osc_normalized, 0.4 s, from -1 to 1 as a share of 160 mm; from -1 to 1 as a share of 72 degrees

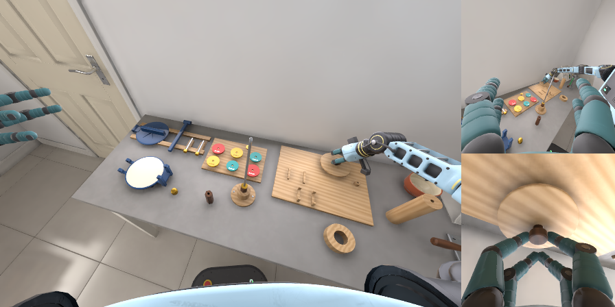R 538 -491 839, 42 8 -91, -18 98 0, 21, tips 19 -18 130, 19 19 130, -19 5 131, -19 -5 131. L 412 347 1231, 34 -94 -7, -90 -34 26, 112, tips 19 66 131, 19 -66 131, -19 -66 131, -19 66 131. Base. Camera 128 -5 1443, 61 -4 -79, -7 -100 0

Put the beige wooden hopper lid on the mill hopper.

[-0.156, -0.136, 0.348, -0.001, 0.015, -0.055, 0.88, 0.000, 0.000, 0.000, 0.000, 0.000, 0.000, 0.000, 0.000, 0.000, 0.000, 0.000, 0.000, 0.000, 0.000, 0.000, 0.000, 0.000, 0.000, -1.00, 0.000, 0.000, 0.000, 0.000, 0.000, 0.000, 0.000, 0.000, 0.000, 0.000, 0.000, 0.000, 0.000, 0.000, 0.000]
